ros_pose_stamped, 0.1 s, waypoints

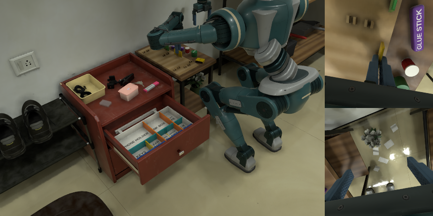R 604 -130 598, -1 0 -100, -1 -100 0, 110. L 468 169 538, 0 0 -100, 9 -100 0, 4. Base. Camera -805 1071 1386, 66 -40 -64, -56 -83 -7
right_pose: {position: {x: 0.6038, y: -0.1302, z: 0.5979}, orientation: {x: 1.000, y: -0.003, z: -0.003, w: 0.002}}
right_gripper: {position: 0.1100}
left_pose: {position: {x: 0.4676, y: 0.1687, z: 0.5379}, orientation: {x: 0.999, y: 0.046, z: 0.002, w: 0.000}}
left_gripper: {position: 0.0041}
base: {forward: 0.0000, left: 0.0000, turn_left: 0.000}

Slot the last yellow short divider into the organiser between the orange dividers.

right_pose: {position: {x: 0.6038, y: -0.1302, z: 0.5979}, orientation: {x: 1.000, y: 0.000, z: 0.000, w: 0.000}}
left_pose: {position: {x: 0.4676, y: 0.1686, z: 0.5409}, orientation: {x: 0.999, y: 0.049, z: 0.002, w: 0.000}}
left_gripper: {position: 0.0000}
base: {forward: -0.0004, left: 0.0000, turn_left: 0.000}
